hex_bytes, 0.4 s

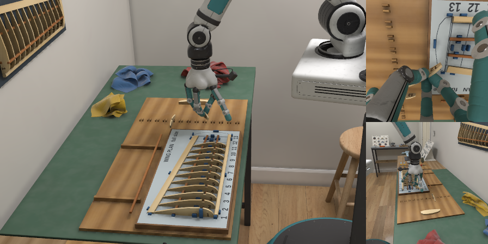R 27 749 1532, 2 100 -3, -88 0 -47, 2, tips 0 -8 146, 98 -32 141, 7 7 147, -6 7 147, -94 -30 143. Base. Camera 840, -2 46 89, 100 5 0

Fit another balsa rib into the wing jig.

99683281081B80C47EFFF8008008007BB81B82980080080080080080080C805803800800800
